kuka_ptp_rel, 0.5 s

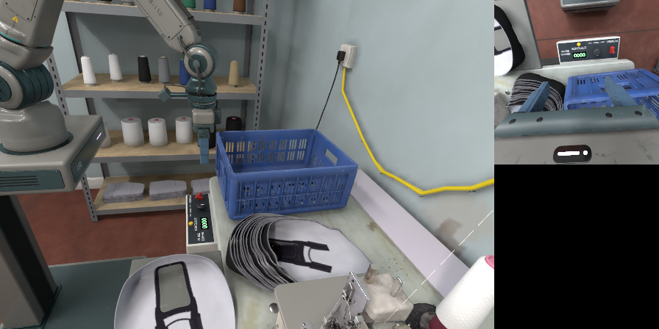R joints 16 26 0 113 0 41 -17, 500 -126 228, 0 1 -100, -1 100 1, 93. Torso joints 574. Camera 466 -766 553, 21 84 -49, 98 -20 7

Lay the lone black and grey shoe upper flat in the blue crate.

PTP_REL {A1 15.38, A2 4.78, A3 1.82, A4 0.39, A5 2.63, A6 -3.18, A7 -19.99}
GRIP(75.0)
